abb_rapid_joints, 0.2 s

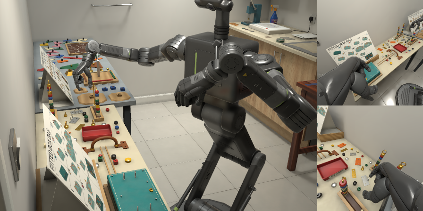R joints -32 62 54 83 94 -76 -17, 309 -615 169, 3 33 -94, 100 -10 0, 29, tips 15 17 124, 15 77 126, 6 43 74, -10 41 66, -22 39 60. L joints 75 52 -39 99 103 -91 15, 430 201 375, -27 -28 -92, -76 65 2, 29, tips 15 -16 124, 15 -78 125, 6 -44 74, -10 -41 66, -22 -39 59. Torso joints 344. Base. Camera 1232 872 826, -64 -65 -41, -71 70 1
T_ROB_R: MoveAbsJ [-31.7,62.4,54.3,83.1,94.2,-76.0,-17.3], vmax, fine, tool0;
T_ROB_R: g_MoveTo 28.7;
T_ROB_R: Set_thumb [15.1,16.8,124.4];
T_ROB_R: Set_index [14.9,77.4,125.8];
T_ROB_R: Set_middle [6.1,43.4,74.2];
T_ROB_R: Set_ring [-10.3,40.6,66.0];
T_ROB_R: Set_little [-21.7,39.1,59.6];
T_ROB_L: MoveAbsJ [74.5,52.0,-38.6,99.0,103.0,-91.3,14.5], vmax, fine, tool0;
T_ROB_L: g_MoveTo 29.3;
T_ROB_L: Set_thumb [15.0,-16.3,124.4];
T_ROB_L: Set_index [14.9,-77.6,125.3];
T_ROB_L: Set_middle [6.2,-43.6,74.1];
T_ROB_L: Set_ring [-10.0,-40.7,65.6];
T_ROB_L: Set_little [-21.7,-38.6,59.3];
Set_torso [344.1];
Set_base [0.0,0.0,0.0];

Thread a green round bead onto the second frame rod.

T_ROB_R: MoveAbsJ [-23.8,65.6,36.4,73.0,101.8,-72.4,-36.9], vmax, fine, tool0;
T_ROB_R: g_MoveTo 28.5;
T_ROB_R: Set_thumb [15.2,16.5,124.4];
T_ROB_R: Set_middle [6.0,43.8,73.9];
T_ROB_R: Set_little [-21.4,39.1,59.8];
T_ROB_L: MoveAbsJ [74.7,52.0,-38.6,99.0,103.1,-91.5,14.6], vmax, fine, tool0;
T_ROB_L: g_MoveTo 29.5;
T_ROB_L: Set_thumb [15.1,-15.9,124.4];
T_ROB_L: Set_index [15.0,-77.5,125.3];
T_ROB_L: Set_middle [6.1,-43.5,73.7];
T_ROB_L: Set_ring [-10.0,-40.6,65.2];
T_ROB_L: Set_little [-21.5,-38.6,59.3];
Set_torso [343.1];
